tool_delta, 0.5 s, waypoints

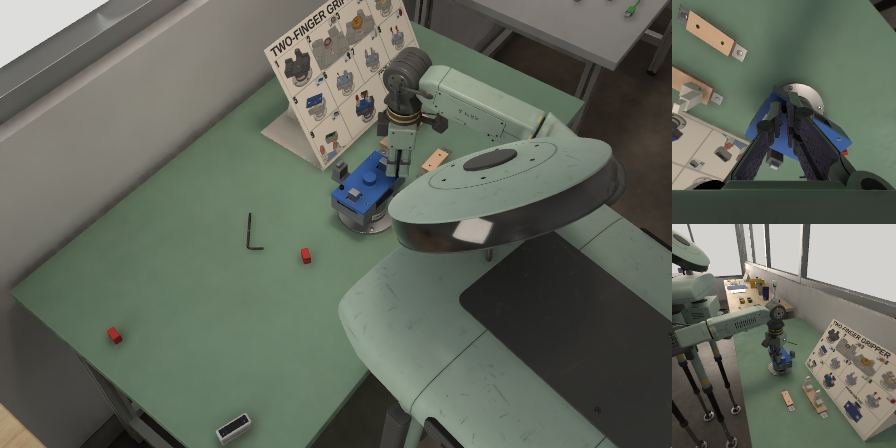R 126 1053 930, 0 100 0, -8 0 -100, 6. Base. Camera 1173, 0 80 60, 100 0 0

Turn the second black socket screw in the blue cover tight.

R499500499500500463507 B500500500
